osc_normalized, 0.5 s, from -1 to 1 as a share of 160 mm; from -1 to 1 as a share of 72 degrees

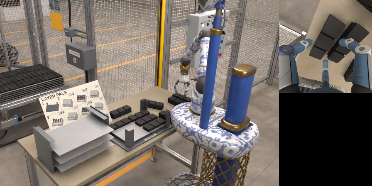R 418 -267 864, 0 0 -100, 0 100 0, 78, tips 0 -47 146, 41 24 146, -41 23 146. Base. Camera -773 1329 1773, 66 -62 -43, -68 -73 1

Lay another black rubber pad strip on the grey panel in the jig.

[0.010, 0.047, -0.241, 0.000, 0.000, 0.000, -0.29, 0.000, -0.041, 0.002, 0.039, 0.020, 0.000, -0.038, 0.026, 0.000, 0.000, 0.000, 0.000]
